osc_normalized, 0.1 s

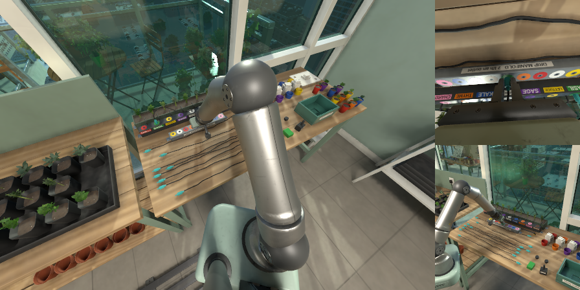R 537 385 48, 46 36 -81, -63 78 0, 13. Base. Head 11 56. Camera 2 164 669, 55 11 -83, 20 -98 0

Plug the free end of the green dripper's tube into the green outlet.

[0.000, 0.000, 0.000, 0.000, 0.000, 0.000, 0.48, 0.000, 0.000, 0.000, 0.000, 0.000]
